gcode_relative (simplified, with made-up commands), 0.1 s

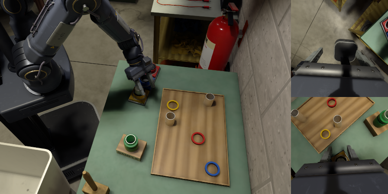R 435 -336 116, 14 -48 -87, -96 -30 1, 50. L 416 159 243, 0 0 -100, 0 -100 0, 110. Base. Camera 168 -881 870, 25 54 -80, 90 -43 -1

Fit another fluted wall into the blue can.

T1 G91 G1 X7.5 Y-20.8 Z0.2
